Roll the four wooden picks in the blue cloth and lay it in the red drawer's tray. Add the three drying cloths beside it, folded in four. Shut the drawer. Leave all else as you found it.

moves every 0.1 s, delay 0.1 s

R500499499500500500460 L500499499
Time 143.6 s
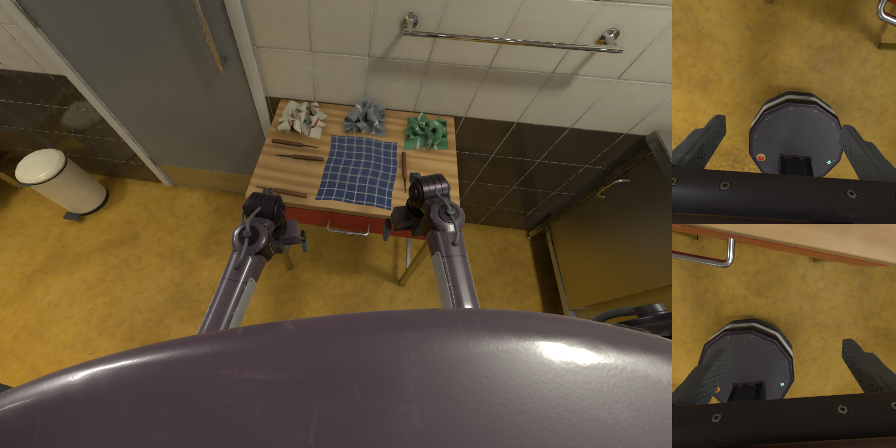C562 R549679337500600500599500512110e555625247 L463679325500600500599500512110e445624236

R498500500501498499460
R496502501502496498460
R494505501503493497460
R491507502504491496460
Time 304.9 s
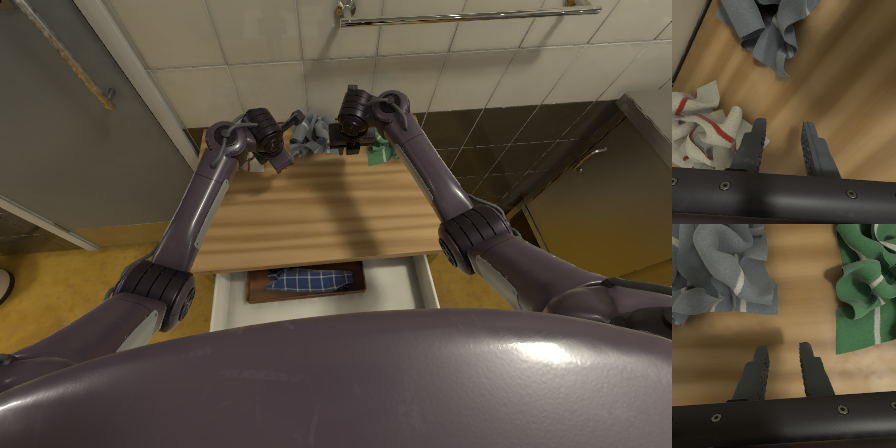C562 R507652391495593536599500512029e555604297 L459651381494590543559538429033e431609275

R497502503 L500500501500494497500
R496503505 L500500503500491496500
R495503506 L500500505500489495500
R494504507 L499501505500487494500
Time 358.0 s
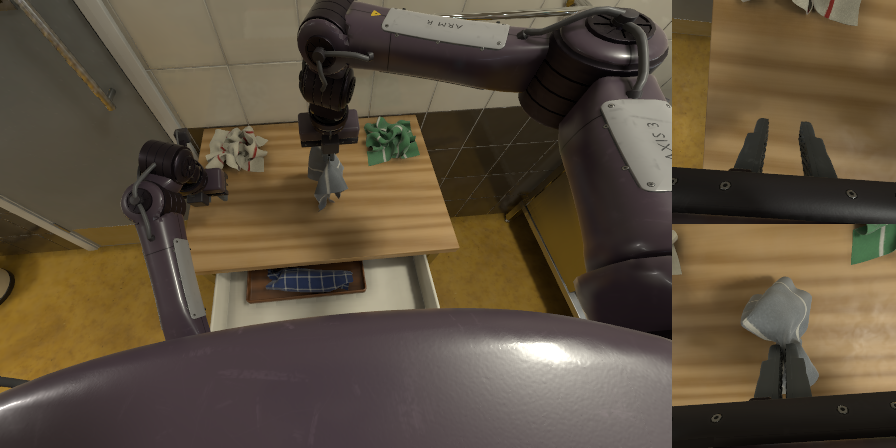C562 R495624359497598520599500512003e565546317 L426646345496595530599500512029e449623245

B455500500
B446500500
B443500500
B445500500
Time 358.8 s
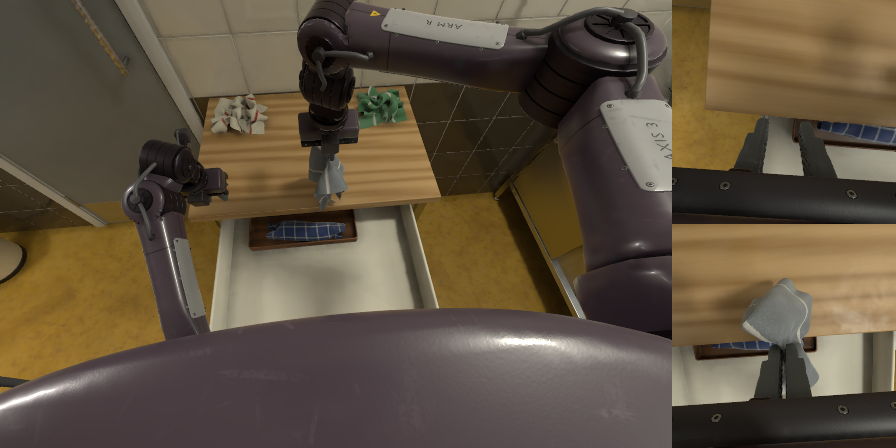C561 R495623361497598521599500512003e564546320 L426645347496595531599500512029e448623249

hold
hold
hold
hold
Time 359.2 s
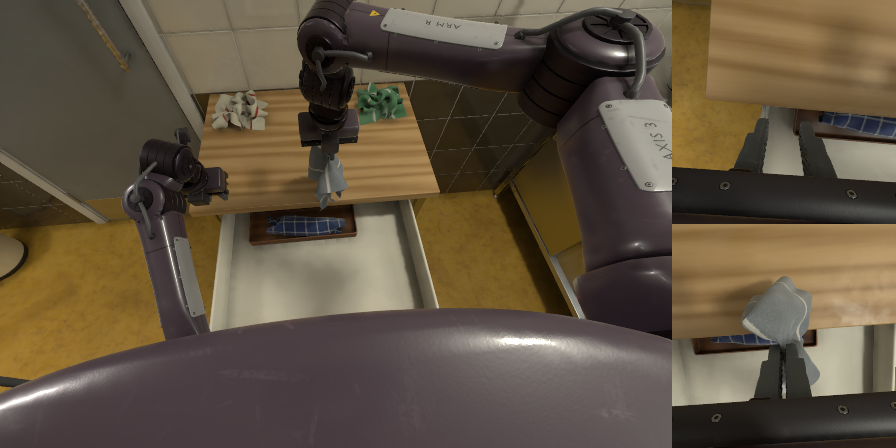C562 R495624360497598520599500512003e565546319 L426646346496595530599500512029e448623247

hold
hold
hold
hold
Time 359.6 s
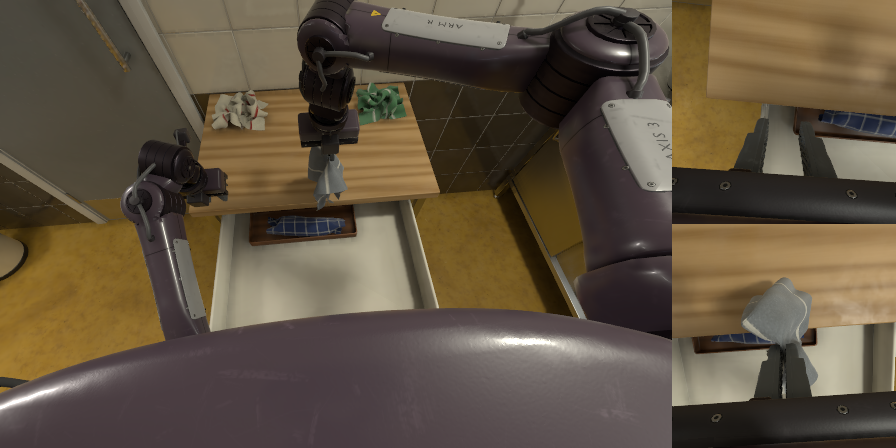C562 R495623360497598520599500512003e564546320 L426646346496595530599500512029e448623248

hold
hold
hold
hold
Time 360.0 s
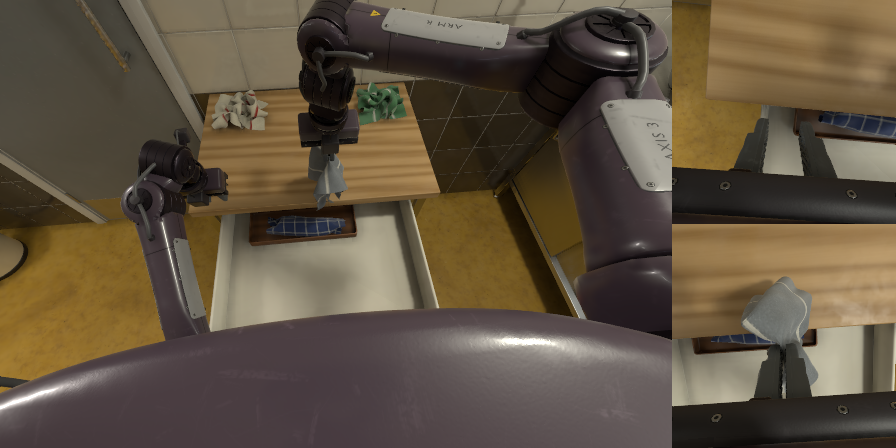C562 R495623359497598520599500512003e565546319 L426646346496595530599500512029e448623248

hold
hold
hold
hold
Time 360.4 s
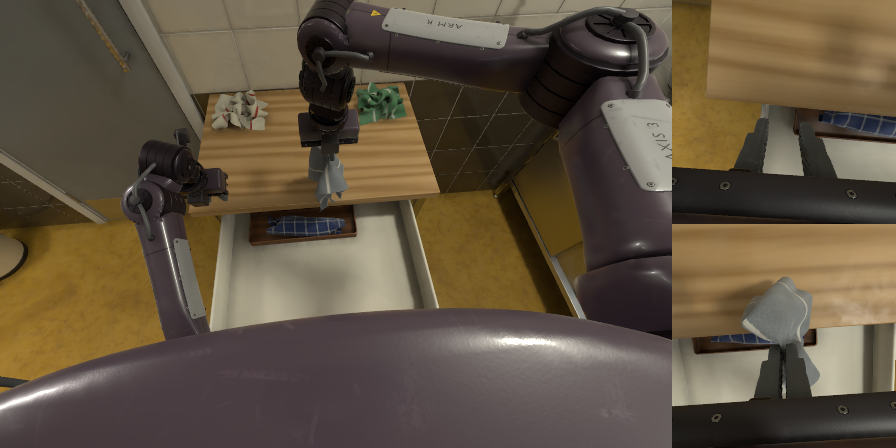C562 R495623360497598520599500512003e565546320 L426646346496595530599500512029e448623248

hold
hold
hold
hold
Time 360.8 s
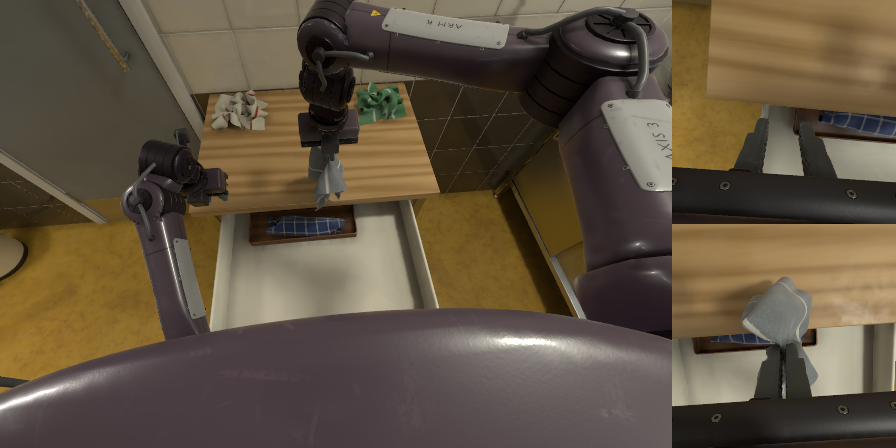C562 R495623359497598520599500512003e565546320 L426646346496595530599500512029e448623248

hold
hold
R498499494500500501500
R495500487500500502500e504496499
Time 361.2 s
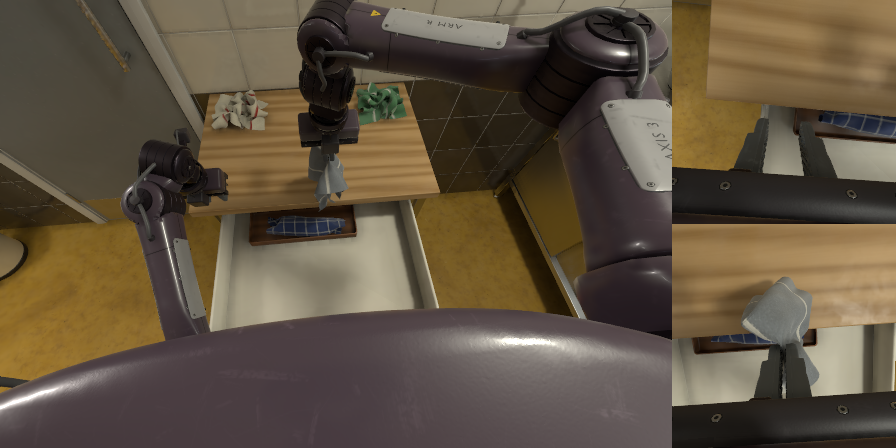C562 R495623359497598520599500512003e565546320 L426646346496595530599500512029e448623248

R493501481500500504500e505493499
R491501476500500505500e505494499
R488501472499500506500e505495499
R487502470499500506500e506499499
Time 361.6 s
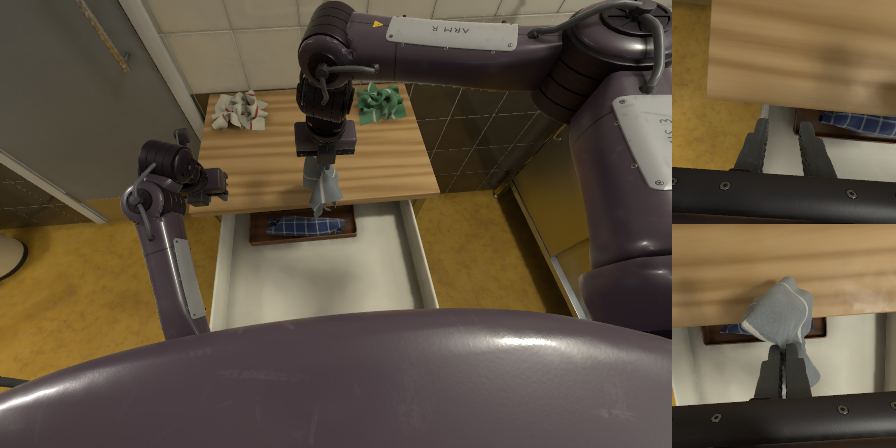C562 R491624350491598520599507512003e568543319 L426646346496595530599500512029e448622248

R487502469499500507500e507504499
R487503468499499507500e507508499
R486504470499499506500e504523501
R485508472499500505500e501543500
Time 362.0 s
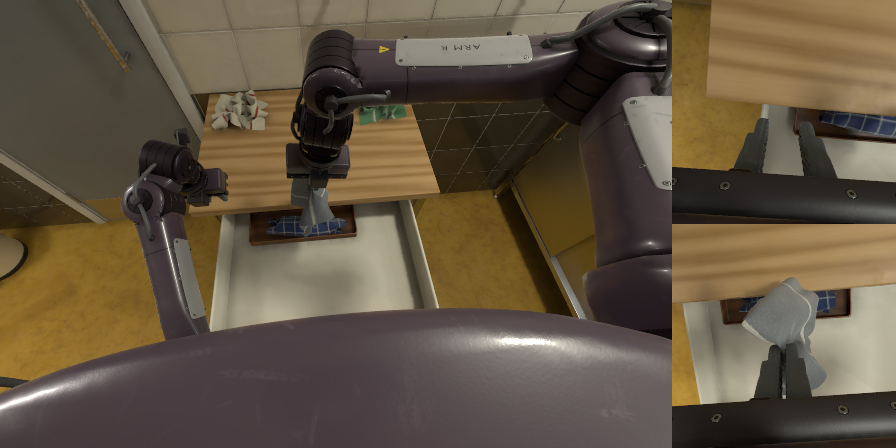C562 R485625337481596519598517512003e570548319 L426645346496595530599500512029e448623248

R484514476500500504500e494547498
R484520481e488539497
R484523484500500501500e486528497
R484524484500500501500
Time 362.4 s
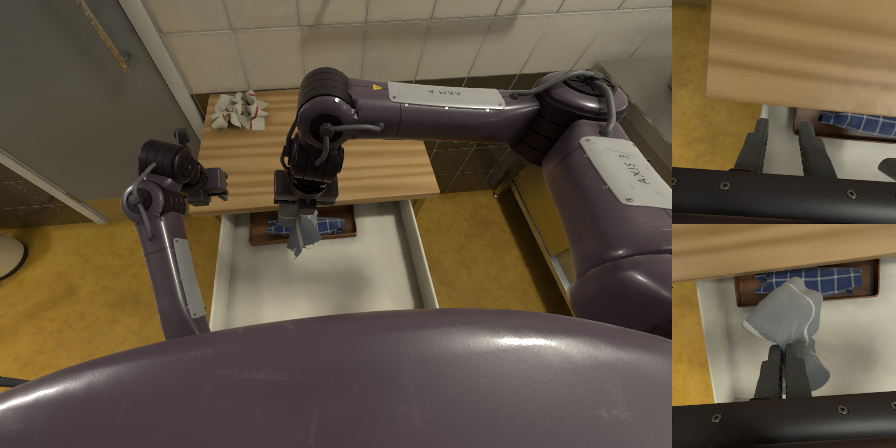C562 R478633327477596518597521512003e566565318 L426646346496595530599500512029e448623248

R485524485
R485524485500500502500
R485524484
R485523485
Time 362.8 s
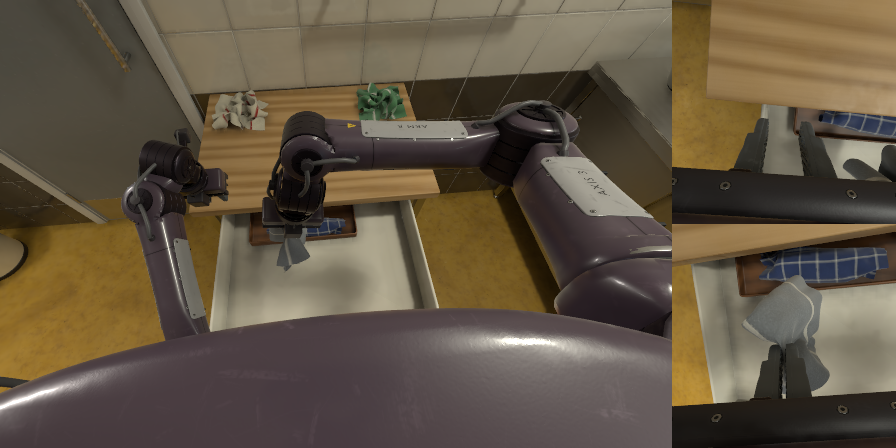C562 R471644321475595518597523512003e560573316 L426646346496595530599500512029e448623248

R486521486500500501500e487518494
R487519488
R491515490
R494510493 L501499499
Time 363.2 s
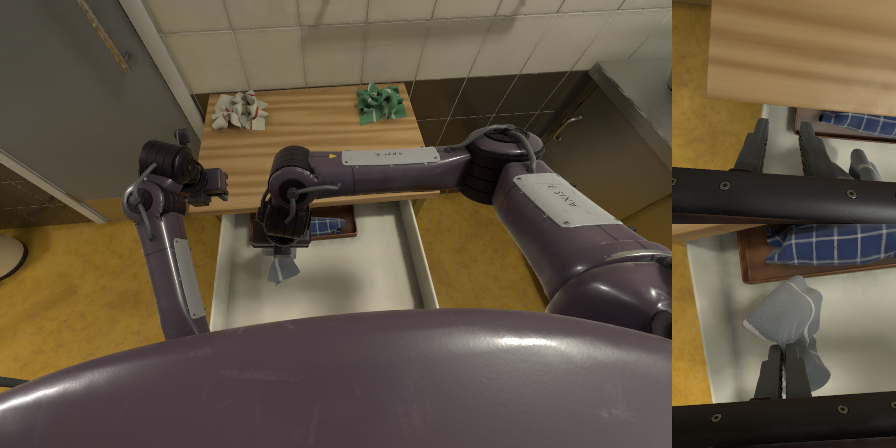C562 R465654315475595517596524512003e555579314 L426646346496595530599500512029e448623248

R497504496
R500500498500500501500
R501499499
hold
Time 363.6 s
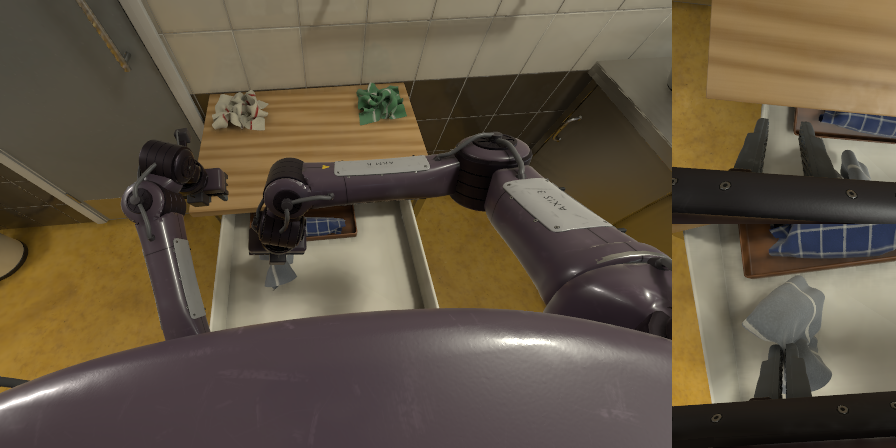C562 R464656314474595518596524512003e555580314 L426646346496595530599500512029e448623248

hold
hold
hold
hold
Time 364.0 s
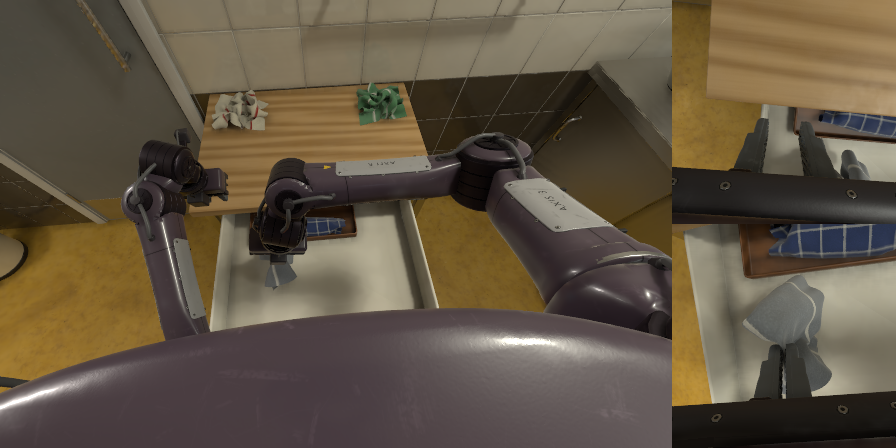C562 R464656314474595518596524512003e554580314 L426646346496595530599500512029e448623248

hold
hold
hold
R504502499
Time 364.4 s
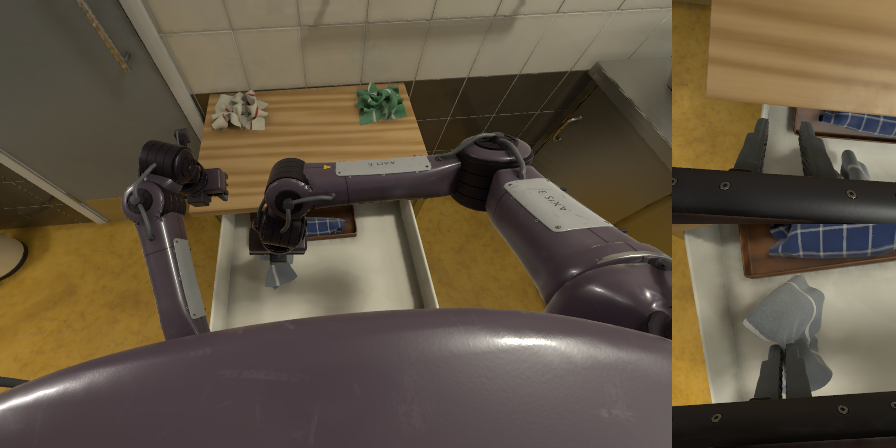C562 R464656314474595518596524512003e554580314 L426646346496595530599500512029e448623248

R508506500500500501500
R512509500500500503500e519510495
R516512501500500503500e526516491
R519515501500500504500
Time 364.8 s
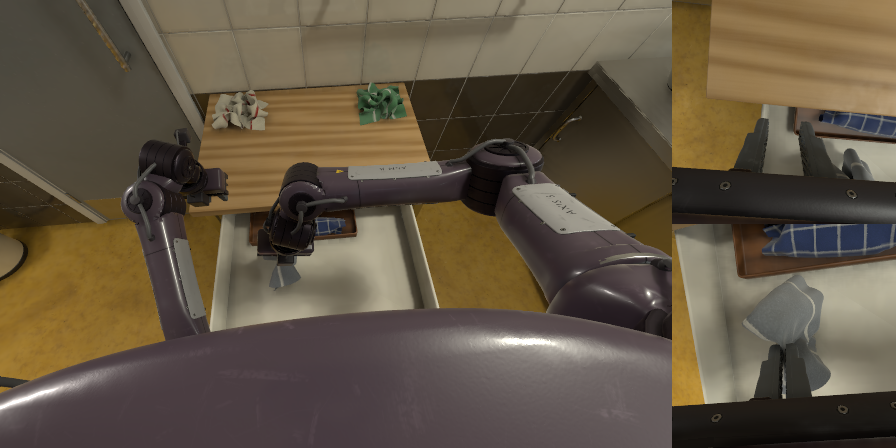C562 R468660315471594517596527512003e562584312 L426646346496595530599500512029e449623248

R520516501500500504500
R520516501500500504500
R519516502500500504500
R520517501500500504500
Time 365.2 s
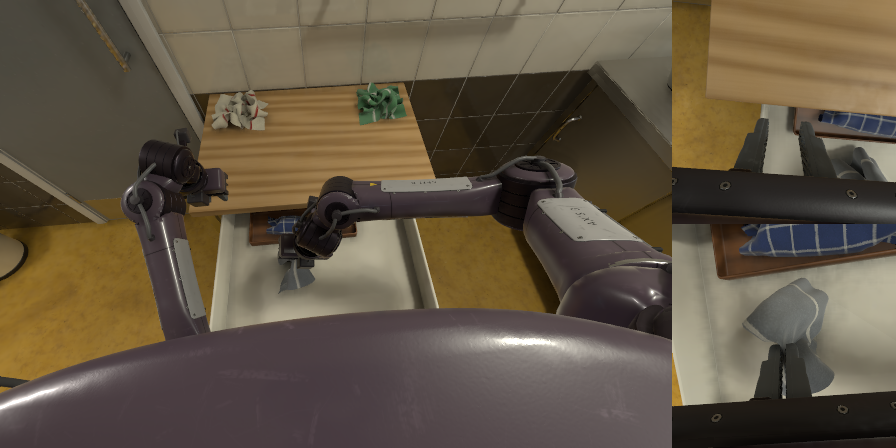C562 R477667316466592517594532511003e575587308 L426646346496595530599500512029e448623248

R520516501500500504500
R520516501499500504500
R520516501499500505500
R520515501500500505500
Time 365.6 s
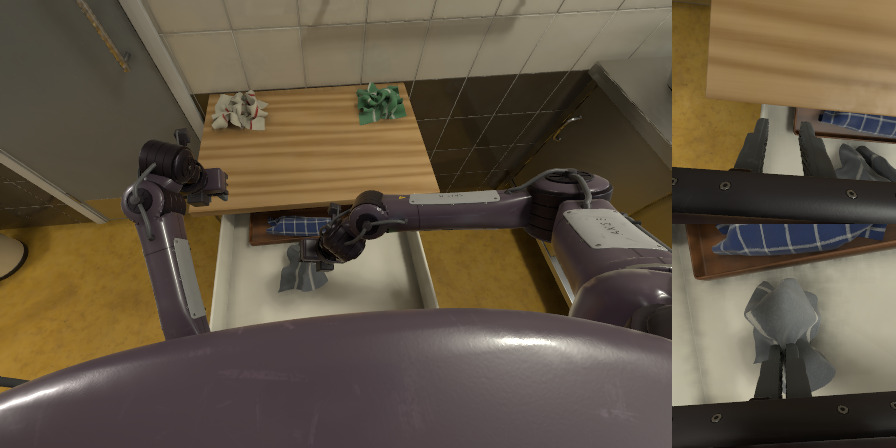C562 R485675317460590516592538511003e586587303 L426646346496595530599500512029e448623248

R520515501500500505500e519497491
R519515502500500505500
R520516502500500505500
R520516501499500505500
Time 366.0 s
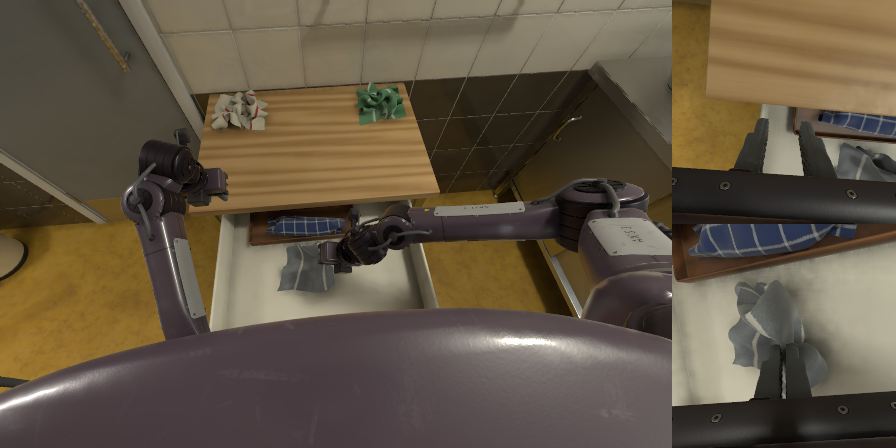C562 R494682318454587516589545511003e594587298 L426646346496595530599500512029e448623248

R520515501499500505500
R520515501500500505500
R520515502500500505500
R517514501499500506500
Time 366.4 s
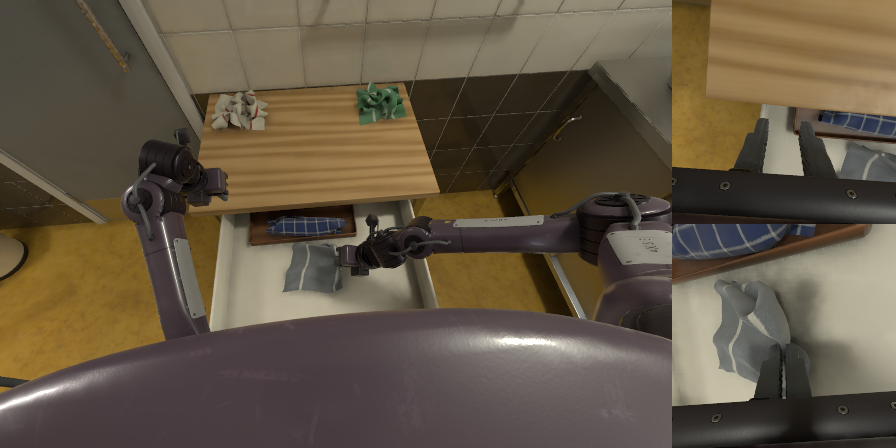C562 R503689319447584515585552510003e600587293 L426646346496595530599500512029e448623248

R515512501500500505500
R512509500500500504500
R509506500
R505503500500500501500
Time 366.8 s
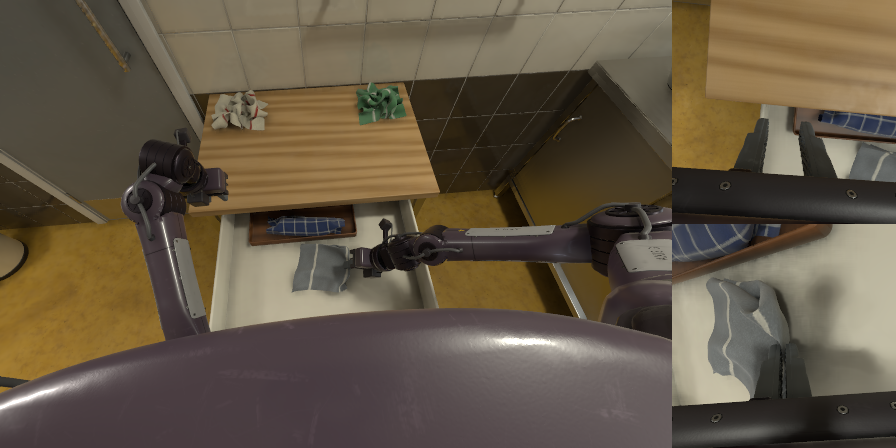C562 R508693320442580514582557510003e602588290 L426646346496595530599500512029e448623248

hold
hold
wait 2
R499500499
R498500499
